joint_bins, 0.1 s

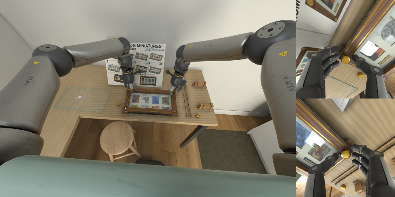R joints 103 11 -136 73 -50 23 -165, 633 -139 54, 1 0 -100, 77 -64 1, 33, tips 0 -27 145, 23 24 146, 0 24 147, -23 24 146. L joints 88 20 -103 65 -76 2 163, 640 169 56, 3 1 -100, -88 -47 -3, 33, tips 0 26 145, 23 -24 147, 0 -24 147, -23 -24 147. Torso joints 720. Base. Head 4 54. Camera 129 7 656, 58 4 -82, 7 -100 0

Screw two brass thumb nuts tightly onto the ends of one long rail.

128 128 128 128 128 128 129 35 128 126 128 128 126 128 128 126 128 128 126 128 128 128 128 128 128 128 127 53 128 126 128 128 130 128 128 130 128 128 130 128 128 128 128 128 128 128
